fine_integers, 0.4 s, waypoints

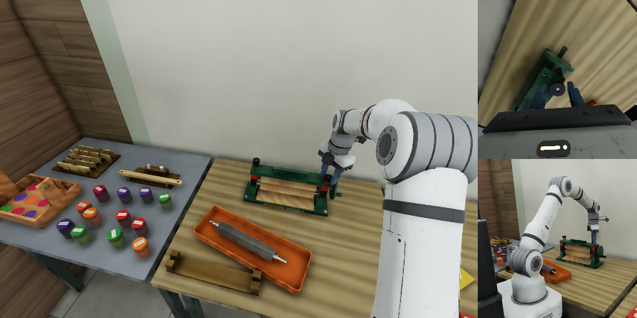R 657 150 178, 0 0 -100, -62 -79 0, 40. Camera 1 188 728, 69 34 -63, 44 -90 0
65732,15006,17779,29670,-10248,1,3972

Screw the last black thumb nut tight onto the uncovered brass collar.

65783,15007,17833,31389,155,6,3972
